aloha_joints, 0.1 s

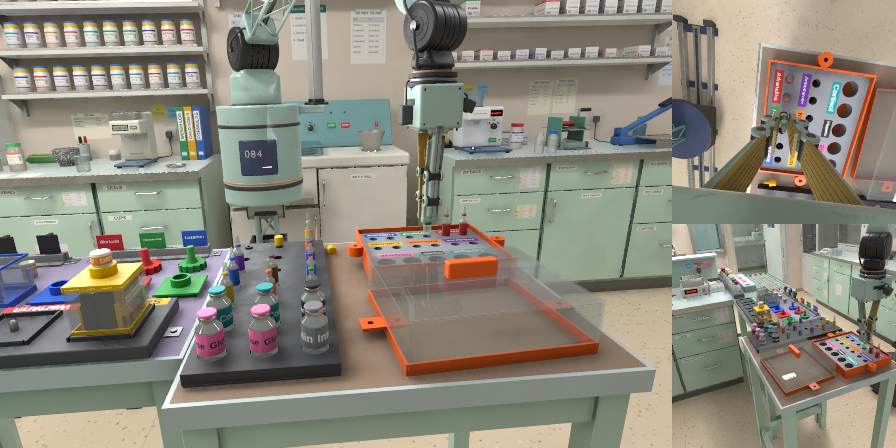R joints -28 55 95 0 30 -61, 767 391 86, 0 0 -100, 100 -1 0, 15. Torso joints 264. Base. Camera 1572 137 306, -96 8 -29, 9 100 -3
[-0.490, 0.961, 1.652, -0.009, 0.530, -1.063, 0.08, 0.264, 0.000, 0.000, 0.000]

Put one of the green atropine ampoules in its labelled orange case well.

[-0.490, 0.963, 1.651, -0.009, 0.529, -1.062, 0.06, 0.264, 0.000, 0.000, 0.000]
